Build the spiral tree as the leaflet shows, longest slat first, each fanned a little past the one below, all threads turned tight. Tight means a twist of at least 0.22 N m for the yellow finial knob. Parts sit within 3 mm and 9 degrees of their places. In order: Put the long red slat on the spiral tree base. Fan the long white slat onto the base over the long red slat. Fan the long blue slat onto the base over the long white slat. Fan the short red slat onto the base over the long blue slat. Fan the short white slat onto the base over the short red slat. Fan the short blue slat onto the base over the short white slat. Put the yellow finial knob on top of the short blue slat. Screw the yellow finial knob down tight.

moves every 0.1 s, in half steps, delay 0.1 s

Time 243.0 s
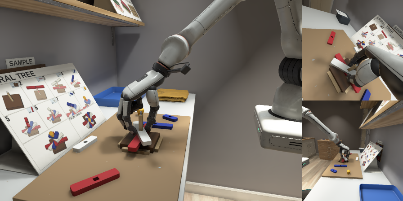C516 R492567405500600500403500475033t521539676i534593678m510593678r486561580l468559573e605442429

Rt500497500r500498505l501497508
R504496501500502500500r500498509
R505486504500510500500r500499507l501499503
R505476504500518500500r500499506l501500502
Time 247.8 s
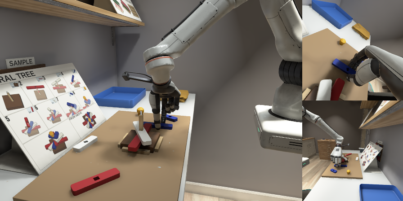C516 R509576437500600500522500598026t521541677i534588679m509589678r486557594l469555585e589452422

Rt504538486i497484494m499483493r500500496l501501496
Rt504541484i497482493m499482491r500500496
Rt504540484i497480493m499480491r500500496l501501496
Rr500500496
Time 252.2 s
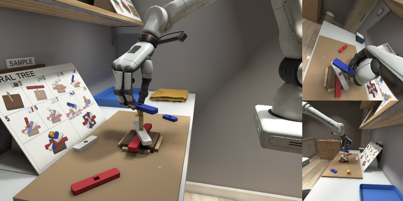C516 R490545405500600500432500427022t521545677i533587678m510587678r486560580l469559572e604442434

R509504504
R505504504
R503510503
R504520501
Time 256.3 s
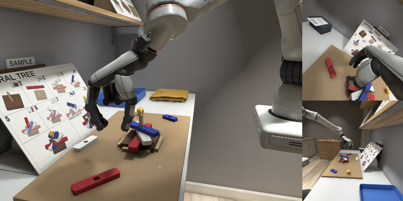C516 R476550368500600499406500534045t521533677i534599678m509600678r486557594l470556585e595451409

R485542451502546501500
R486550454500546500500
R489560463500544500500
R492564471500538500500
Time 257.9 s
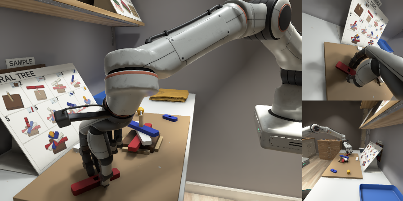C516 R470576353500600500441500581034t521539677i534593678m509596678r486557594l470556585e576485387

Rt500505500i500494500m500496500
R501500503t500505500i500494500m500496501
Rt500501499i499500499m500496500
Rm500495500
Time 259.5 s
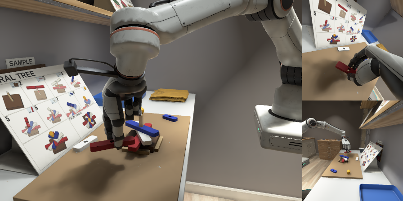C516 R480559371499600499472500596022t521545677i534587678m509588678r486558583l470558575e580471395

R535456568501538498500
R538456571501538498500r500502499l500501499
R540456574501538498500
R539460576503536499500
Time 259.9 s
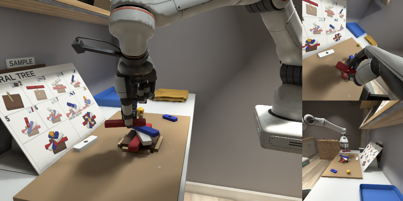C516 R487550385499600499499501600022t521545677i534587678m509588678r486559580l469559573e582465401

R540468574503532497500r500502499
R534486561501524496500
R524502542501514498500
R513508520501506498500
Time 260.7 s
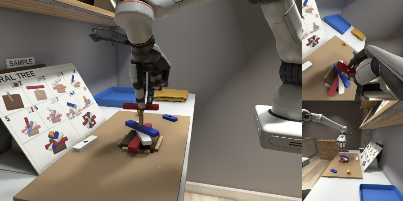C516 R496545402500600499524501597022t521545677i534587678m509588678r486561579l469559573e585458410

hold
R504502500501504503500
R507508498502506505500t506539485i496478492
R505518498502504505500
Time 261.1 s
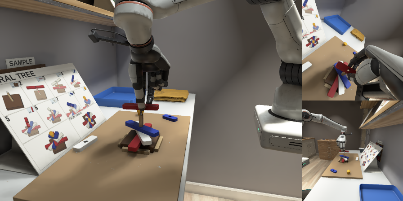C516 R496545402500600501525499597022t521545677i534587678m509588678r486561579l469559573e585458409

R503522499
R504520501
R504516501
R504522501
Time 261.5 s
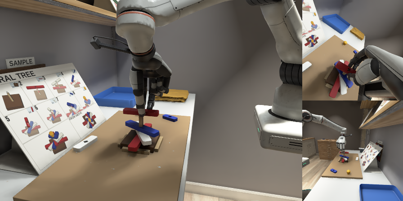C516 R496550402498600502527499596022t521545677i534587678m509588678r486561579l469559573e584459408

R502532501
R502536501
R504534501t505530490i497483494m499486494
R504522501t501510497i499494498m500495498
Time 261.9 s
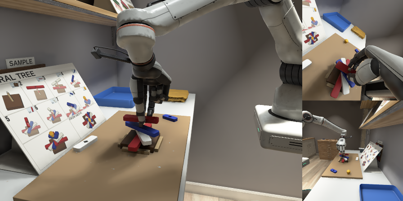C516 R496557402498600502527499596022t521545677i534587678m509588678r486561579l469559573e583461408

R502508501t500499500i500501500m500501500
R504500501t500499500
Rt500499500i500502500m500502500
Rt500499500i500502500m500502500
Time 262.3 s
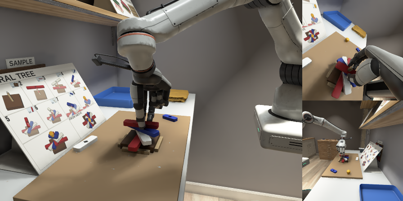C516 R496560402498600502527499596026t521542677i535588678m510590678r486561579l469559573e582461407

R501498503t500495500i500506500m500506500r500499502l500499502
Rt500490500i499510500m500510500r500500505l500500504
Rt500492500m499507500r500498505l500499505
Rt500496500r500497509l501497508
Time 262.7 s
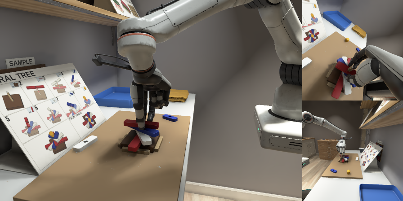C516 R496560402498600502527499596037t521537677i534595678m510596678r486560582l468559574e582461407

Ri500501500
R500484500499494497500t500501500r499501505l501499503
R497468501497486497500r500500503l501500502
R482456502497474497500r500500503l501500502
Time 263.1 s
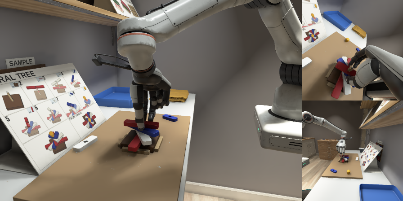C516 R496559402498600502525499597045t521533677i534599678m509599678r486558590l469556582e582461408

R463456500499462497500
R447472498498454499500r500499501
R438492499499452502500r500499501
R438508499499450502500
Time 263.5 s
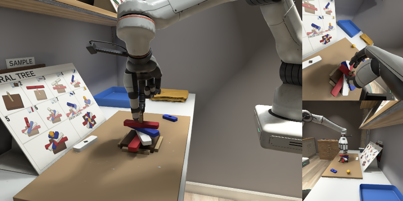C516 R489551402501600500500500600044t521534677i534599678m509599678r486558593l470556584e584459409

R442516499499450502500
R444520499499448502500
R446524500499448504500
R449528499499448504500l500499501
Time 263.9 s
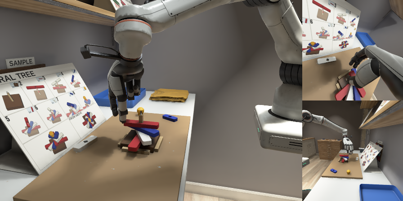C516 R475554402502600500463500593044t521534677i534599678m509599678r486557594l470556584e583460410

R449528499499450504500
R446530500499448504500
R446530500497450503500
R442532499497452503500
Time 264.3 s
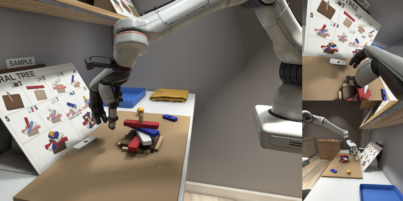C516 R463561401502600501430500572044t521534677i534599678m509599678r486557594l469555585e581461413

R441534498498454506500
R451534500498464506500
R461530502497474503500
R478520502497486503500
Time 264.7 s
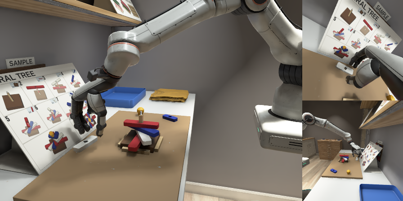C516 R451568401501600501411501545044t521534677i534599678m509599678r486557594l469555585e575466416

R493508502
hold
hold
R501512503t500502500i500498500m500499500
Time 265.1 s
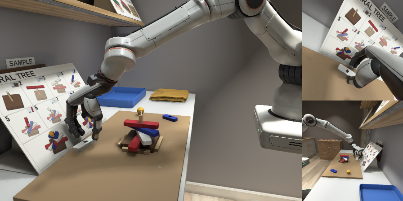C516 R448571401500600500408500539044t521534677i534599678m509599678r486557594l469555585e573468417

R503522503t500506500i500494500m500495500
R503522503i500494500
R501512503t500505500i500494500m500495500
R502506501t500505500i500494500m500495500
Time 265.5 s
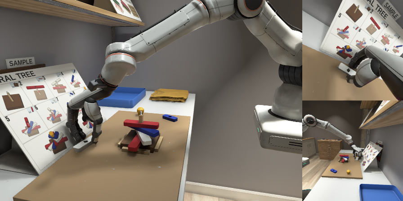C516 R448575401500600500408500540035t521539677i534594678m509595678r486557594l469555585e572469417

Rt500505500i500494500m500495500
Rt500505500i500494500m500495500
Rt500501500i500498500m500495500
Rt501508498i499495499m500497499r500500499l501501499
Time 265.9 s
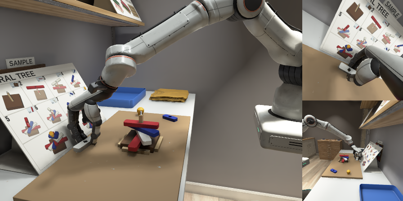C516 R448576401500600500408500540026t521542677i534589679m509590678r486557594l469555585e572470416

Rt502523493i498489496m500491496r500501496l501501497
Rt504537486i497482493m499485492r500500496l501501496
Rt504540484i497480492m499482491r500500496l501501496
R504496501i497479493m499482492r500500496l501501496
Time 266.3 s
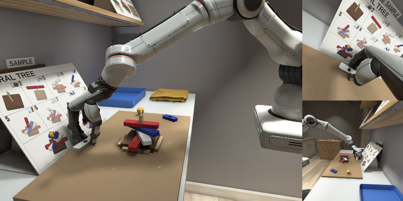C516 R448576401500600500408500540022t521544677i534587678m509588678r486557591l470556582e572470416

R510480502500506500500r500500496
R518462503500512500500r500501496l500501497
R535444503502520501500i496479492r500501496l500500497
R554438504501528498500
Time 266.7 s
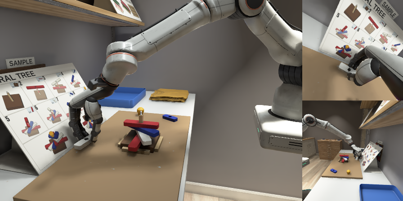C516 R449572401500600500410500544022t521545676i535587679m509588678r486557586l470557578e574467416

R564436502501534498500r499501496l500501497
R565440504501536498500
R568444503501538498500
R567446505501540498500r500502498l500501498
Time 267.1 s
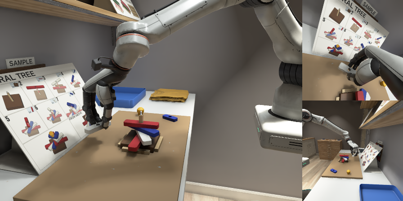C516 R461560402499600499423500564022t521545676i534587678m509588678r486558582l469558574e583458415

R565450504501538496500
R567450505501540496500
R569452504501538496500r499502499
R574454504501538496500
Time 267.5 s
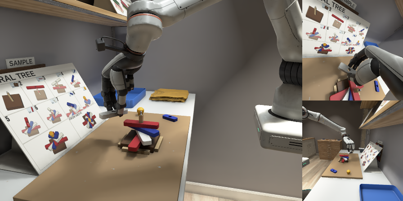C516 R475549403499600499445500583022t521545676i534587678m509588678r486560580l469559572e590452414

R580462504501536496500
R580476504501532496500
R561502505501524496500
R533522503501514496500
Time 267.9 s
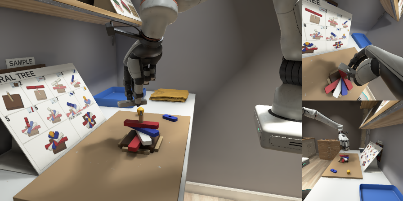C516 R491541403498600500469500595022t521545676i534587678m509588678r485561579l469559572e598447414

R516522502
hold
hold
hold
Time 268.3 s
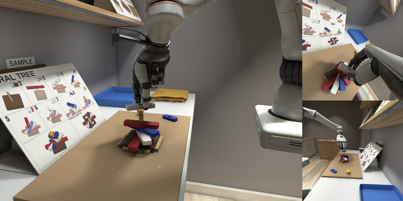C516 R496545404500600500475500597022t521545676i534587678m509588678r485561579l469559572e598447414

R504506501500504500500
R504512500502506501500
R504518500
R503522499
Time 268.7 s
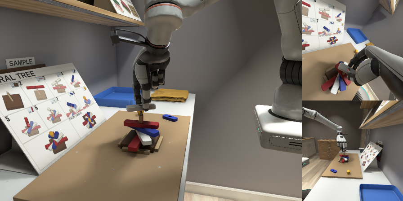C516 R496546404500600501477499597022t521545676i534587678m509588678r485561579l469559572e597448413

R502520501
R504518501
R504526501
R504536501t504530490i497484495m499486494
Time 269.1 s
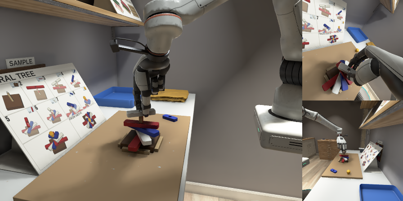C516 R496551403500600501477499597022t521545676i534587678m509588678r485561579l469559572e596449412

R502528501t501510497i499495498m500495498
R502510501t500499500i500501500m500501500
Rt500499500i500501500
Rt500499500i500502500m500502500
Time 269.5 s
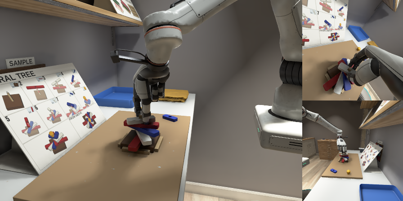C516 R496556403500600501477499597024t521543677i534588678m509589678r485561579l469559572e594451412

Rt500499500i500502500m500502500
Rt500495500i500506500m500505500r500499502l500499502
Rt500490500i499510500m500510500r500500505
Rt500492500m500507500r500499506l501497507
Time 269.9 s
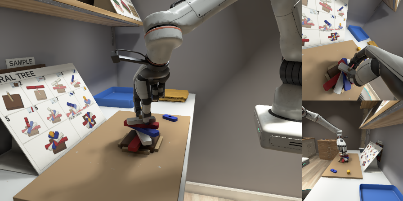C516 R496556403500600501477499597030t521541677i535591679m509592678r485561580l469559573e594451412

Rt500496500i499504500r501495506l501499504
Rr501496506l501498507
R504486506500504500500r500499506l501499506
R506466511498510499500r499501505
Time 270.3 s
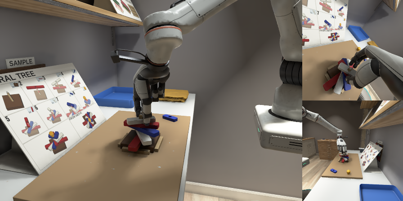C516 R496556403500600501477499597045t521533677i533599679m509600678r486556588l469557579e594451412

R516456530497518501500r500500503
R531460557498528499500r500500502l501500501
R541482576500536500500
R542504579500538500500
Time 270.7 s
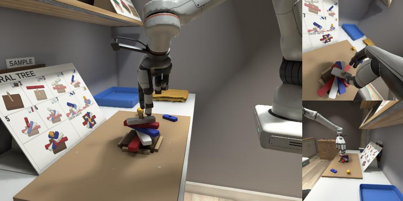C516 R499549410500600500490500600045t521533677i533599679m509600678r486557593l470556584e597448415

R543522577501540498500
R541530576501542498500
R540534574501542498500
R540536574501542498500
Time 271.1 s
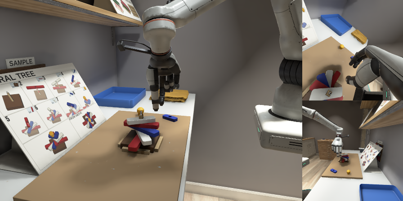C516 R508553426499600499520501598045t521533677i533599679m509600678r486557593l470556584e597447421

R540538574501542498500
R540538574503542499500
R541540575503540499500
R541544575501536498500
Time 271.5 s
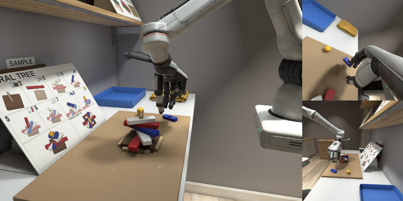C516 R516561442500600499550501587045t521533677i533599679m509600678r486557593l470556584e594448426

R534540565500528500500
R528534550500520500500
R519522529
R508510512503502499500
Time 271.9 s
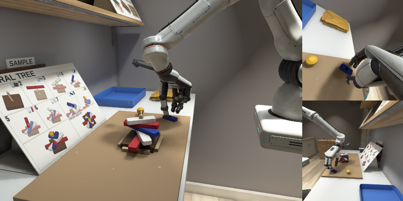C516 R523570456500600499568501573045t521533677i533599679m509600678r486557593l470556584e591449432

hold
hold
R504500501500500500500t500501500i500498500m500499500
R504510501t500506500i500493500m500494500
